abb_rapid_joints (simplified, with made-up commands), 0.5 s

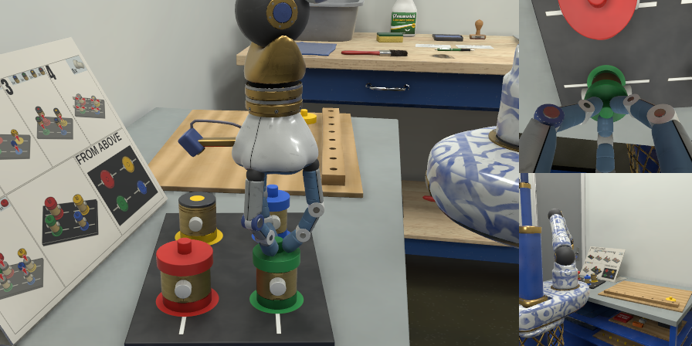R joints -64 42 -28 94 25 52 138, 414 349 89, -3 0 -100, -39 -92 1, 10, tips 0 -12 146, 12 7 146, -11 6 146. Torso joints 580. Base. Camera 313 980 399, 18 -92 -34, -98 -19 0
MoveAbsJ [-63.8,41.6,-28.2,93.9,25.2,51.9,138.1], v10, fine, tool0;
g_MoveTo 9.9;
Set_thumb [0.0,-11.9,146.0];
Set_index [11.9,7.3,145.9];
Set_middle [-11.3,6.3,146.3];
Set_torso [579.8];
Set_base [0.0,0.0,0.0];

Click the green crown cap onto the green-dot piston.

MoveAbsJ [-63.3,43.2,-27.5,93.8,25.9,50.5,137.7], v20, fine, tool0;
g_MoveTo 0.0;
Set_thumb [0.0,0.6,140.2];
Set_index [-2.8,-1.9,136.9];
Set_middle [4.8,-3.0,136.4];
Set_base [0.0,0.2,0.0];
